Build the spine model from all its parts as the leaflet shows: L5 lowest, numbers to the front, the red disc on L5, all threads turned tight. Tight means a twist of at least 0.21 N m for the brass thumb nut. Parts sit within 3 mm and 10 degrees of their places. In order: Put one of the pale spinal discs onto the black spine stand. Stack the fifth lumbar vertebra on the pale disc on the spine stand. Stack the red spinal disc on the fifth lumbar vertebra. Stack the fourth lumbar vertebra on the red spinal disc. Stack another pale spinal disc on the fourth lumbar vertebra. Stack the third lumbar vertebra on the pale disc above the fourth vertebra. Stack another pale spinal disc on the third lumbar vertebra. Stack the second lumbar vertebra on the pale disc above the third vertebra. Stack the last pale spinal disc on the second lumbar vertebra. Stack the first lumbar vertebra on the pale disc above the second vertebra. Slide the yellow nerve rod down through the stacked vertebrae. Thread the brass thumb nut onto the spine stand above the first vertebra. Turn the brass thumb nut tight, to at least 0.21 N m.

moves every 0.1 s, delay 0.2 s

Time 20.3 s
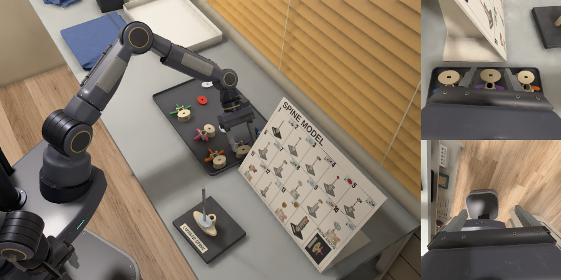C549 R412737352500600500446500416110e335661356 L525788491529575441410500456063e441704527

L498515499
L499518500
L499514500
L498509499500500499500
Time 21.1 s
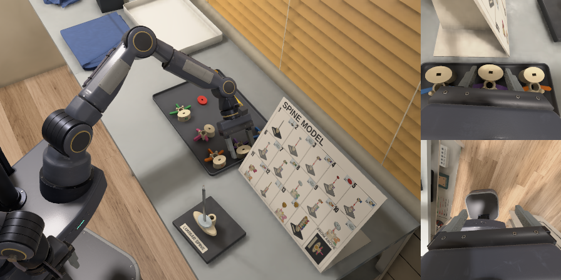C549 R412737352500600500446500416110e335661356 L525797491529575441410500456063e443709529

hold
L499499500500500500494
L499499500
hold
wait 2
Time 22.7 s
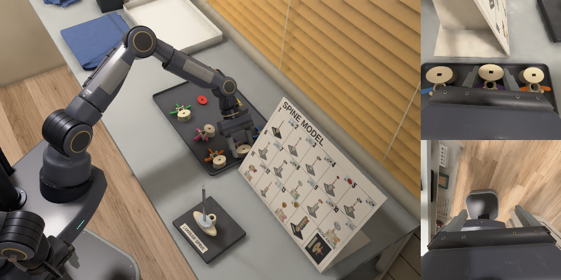C549 R412737352500600500446500416110e335661356 L525795491529575441410500456053e442707528

L482460486500507500500
L472458479500510500500e480470493
L467460475500512500500
L465461472499513500500
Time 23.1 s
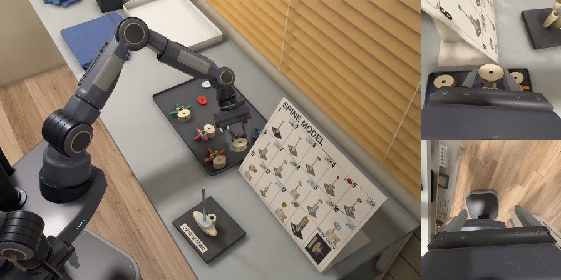C549 R412737352500600500446500416110e335661356 L520782487525575439407500462053e439699526

L466461470499514500500
L466462469500514500500
L467463469500515500500
L467462466499517500500e485478484
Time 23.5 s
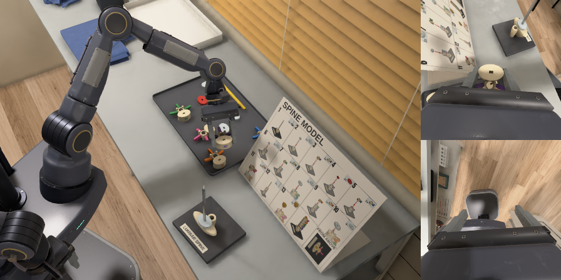C549 R412737352500600500446500416110e335661356 L504764474512575435402500482053e428683519

L469463465499518500500e490483486
L472464464500520500500e495487486
L475465460500522500500e503494488
L480468458499524501500
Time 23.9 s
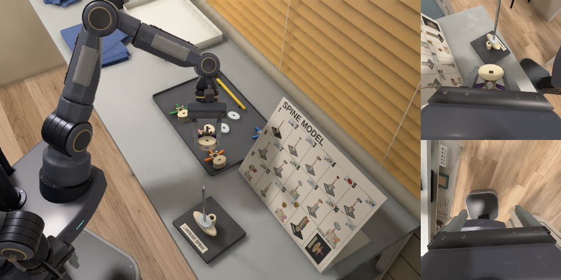C549 R412737352500600500446500416110e335661356 L492750461497575434400500505053e424676514

L488470455499527500500
L497473453500529500500
L509481456500529500500
L518487458499529500500
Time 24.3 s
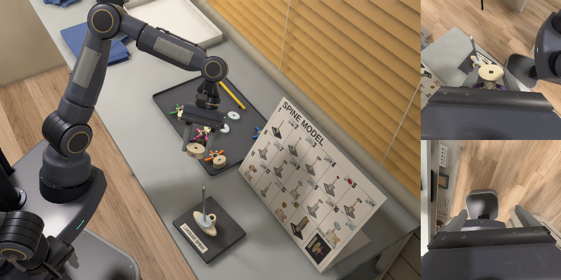C549 R412737352500600500446500416110e335661356 L486738443473575439409500541053e429676510

L522494467499524500500
L521496474500519499500
L515498484500512499500
L508498491500507500500
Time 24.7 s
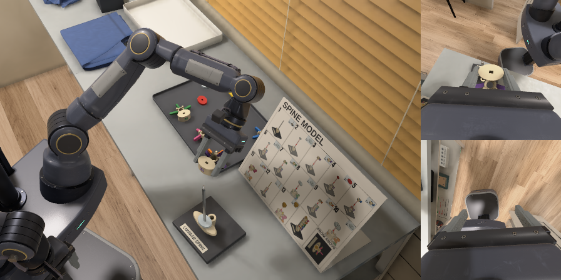C549 R412737352500600500446500416110e335661356 L495733426451575455433500574053e458694496

L503499496
hold
L499499499500500499500
hold
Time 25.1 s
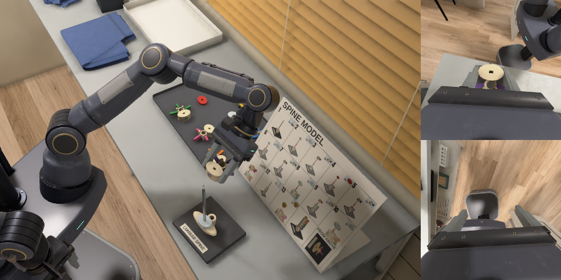C549 R412737352500600500446500416110e335661356 L497733424448575459438500578053e462697490

hold
L499499500
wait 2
L495499497
L490499493e499500503
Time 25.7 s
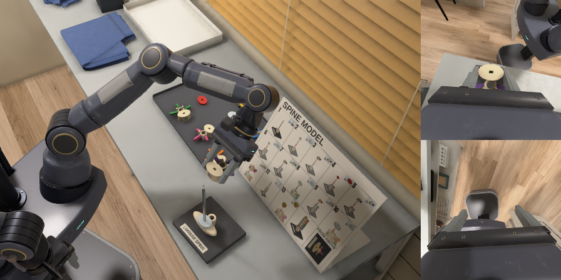C549 R412737352500600500446500416110e335661356 L497733423448575459438500578053e462697490

L485499489
L483500488
L485501490
L491503494
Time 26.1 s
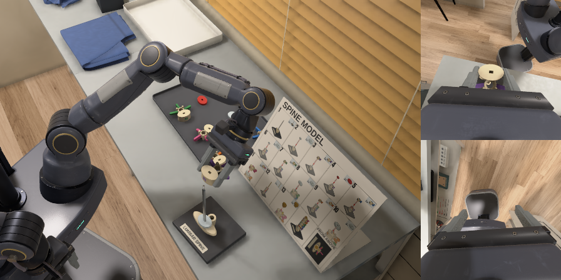C549 R412737352500600500446500416110e335661356 L492733420448575459438500578053e461695492

L496505497
L498505499
L499506500
L499506500
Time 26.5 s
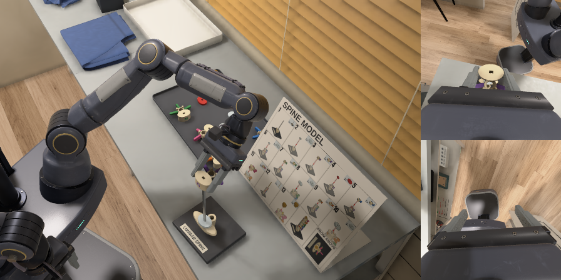C549 R412737352500600500446500416110e335661356 L490735418448575459438500578053e460695492

L499509500
L499511501
L499513501
L499515500
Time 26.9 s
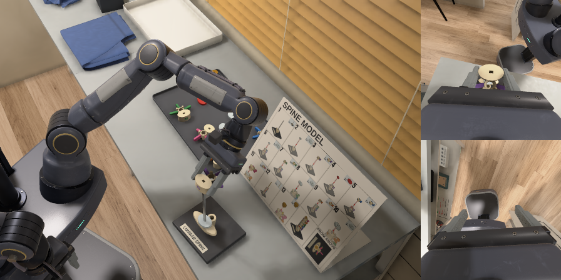C549 R412737352500600500446500416110e335661356 L490738418448575459438500578053e461695493

L499521500
L499527500e506512504
L498533500e507515505
L499536500e508516504
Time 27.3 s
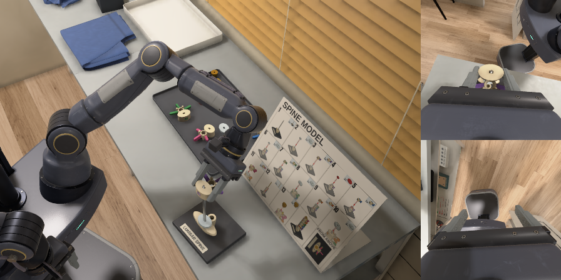C549 R412737352500600500446500416110e335661356 L490746418448575459438500578053e461697493

L499538500
L499538501
L499538501
L499536500
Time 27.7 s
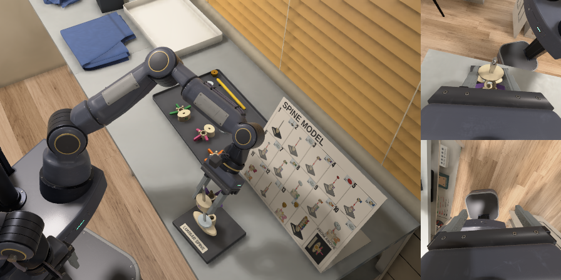C549 R412737352500600500446500416110e335661356 L490762418448575459438500578053e465704495

L499528500
L499520500
L499514500e504511501
L499510500500500500516
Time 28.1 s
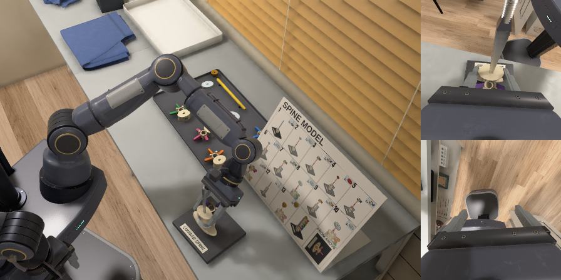C549 R412737352500600500446500416110e335661356 L490777418448575459438500578053e468711496

hold
L499500500
hold
hold
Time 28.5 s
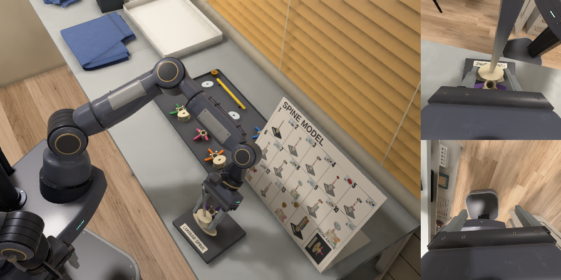C549 R412737352500600500446500416110e335661356 L490780418448575459438500578066e468713496

hold
L501496502
L505491505
L510482509
L515476514500500500494
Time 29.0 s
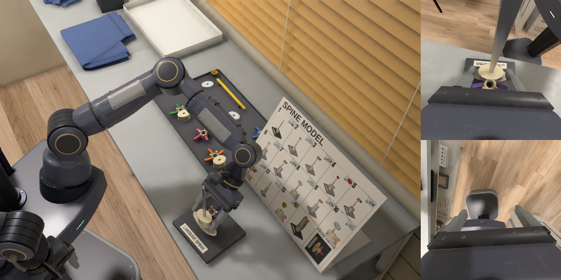C549 R412737352500600500446500416110e335661356 L491779418448575459438500578069e468713496

L516474520500498500500
L514476526501495499500
L508484535501490499500
L501493542501486498494e476485533
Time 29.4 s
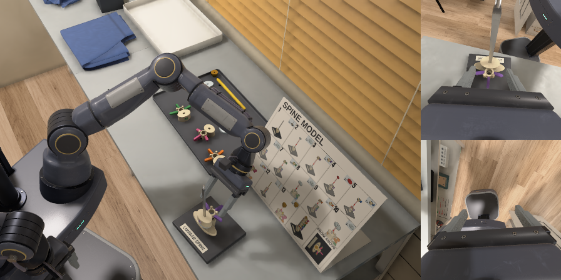C549 R412737352500600500446500416110e335661356 L498769427450575457435500576063e466708498

L497500549502484498500e470484537
L495503552502482498494e466482535
L495505553502482499500e465482530
L495505552502482499500e467484524
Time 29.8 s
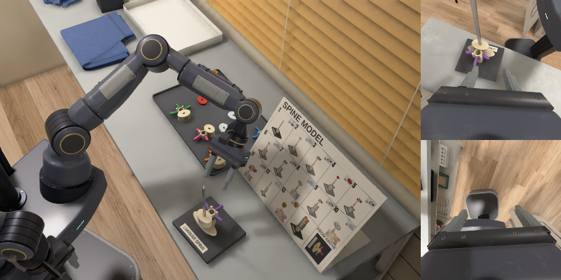C549 R412737352500600500446500416110e335661356 L498767444461577450421500562051e457703509

L496505553503483499500e468485520
L496506553503484499500e471488517
L496506553502484499500e473490514
L496507553502484499500e475492512
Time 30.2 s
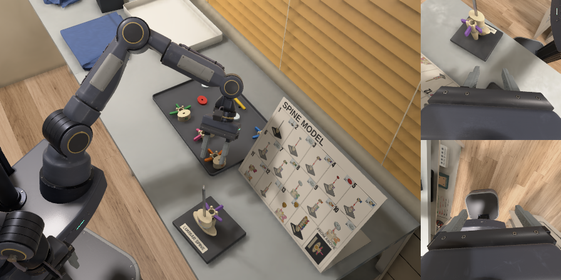C549 R412737352500600500446500416110e335661356 L497770467476580444408500539051e443696520

L495507555503484500500e477494511
L496507554503484500500e480496510
L496507554503485500500e482499510
L495507554502485500500
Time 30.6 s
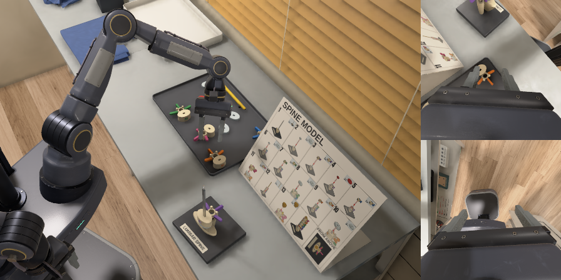C549 R412737352500600500446500416110e335661356 L496773489490582443401500517051e432692526

L495507553502485500500
L495507554503485500500
L494507554503486500500
L494507553502486500500e490510512
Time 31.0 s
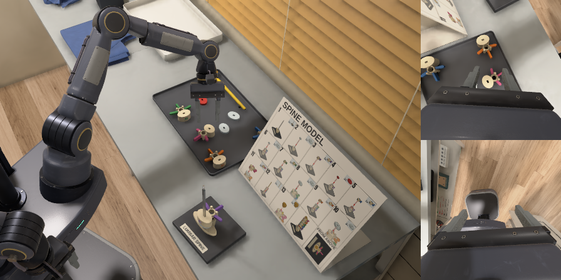C549 R412737352500600500446500416110e335661356 L494777513503583445400500494051e425692530

L493508554502486500500e491513513
L493508553502487500500e493514512
L493507551502487501500e495514511
L493508548502488501500e497515510
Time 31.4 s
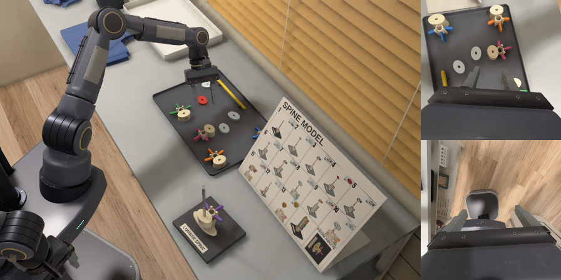C549 R412737352500600500446500416110e335661356 L492780538515585450404500472051e420697536

L495512537502491500500e499516509
L496516523502494500500e500515508
L498515512
L499511504
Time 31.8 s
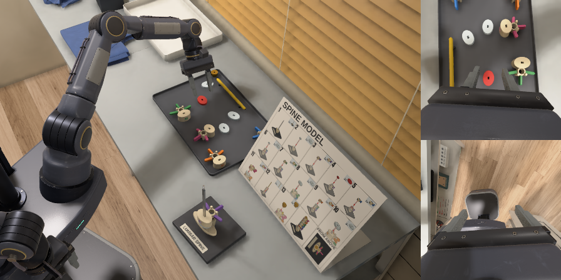C549 R411737352500600500446500416110e335661356 L490785554520586454409500460051e419702539

L500506500
hold
hold
hold
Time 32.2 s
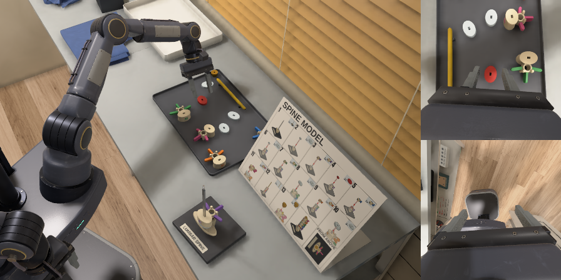C549 R412737352500600500446500416110e335661356 L490789556521587455409500458051e420706541

L499503500
L498508500
L498514499
L499516499
L499514499
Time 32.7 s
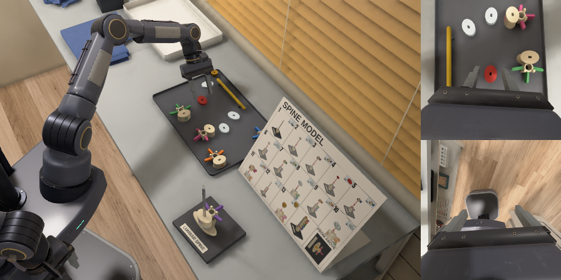C549 R412737352500600500446500416110e335661356 L490792556521587455409500458051e420708541

L499509500
L499503499
L499501499
hold
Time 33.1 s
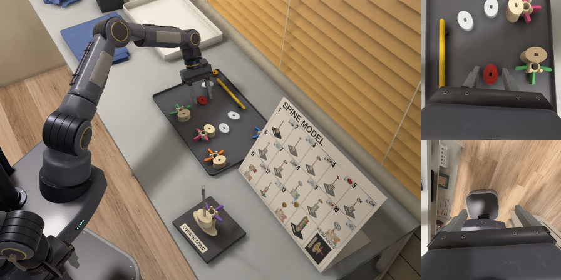C549 R412737352500600500446500416110e335661356 L490797556521587455409500458051e421710542

hold
L500499500500500500494
hold
hold
hold
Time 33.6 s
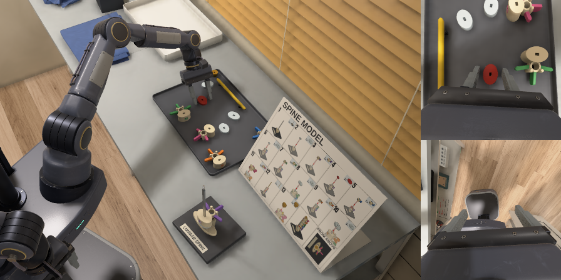C549 R412737352500600500446500416110e335661356 L490798556521587455409500458051e421710542

hold
L499499500500500500494
hold
L499499499500500500494
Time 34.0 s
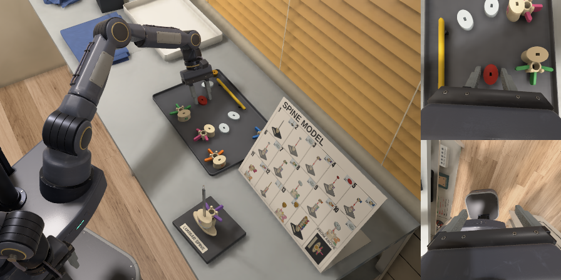C549 R412737352500600500446500416110e335661356 L490798556521587455409500458045e421710542

L499499499
L499499499500500500494
L499499500
hold
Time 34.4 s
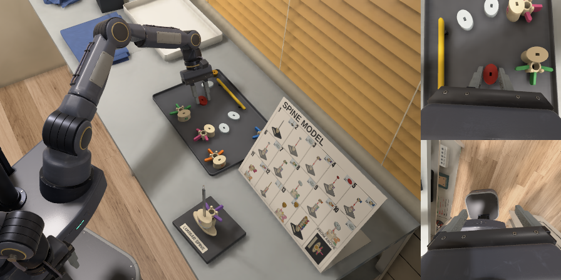C549 R412737352500600500446500416110e335661356 L490798556521587455409500458034e421710542

L499498500
L499494499
L499488498
L499477494
L499469488
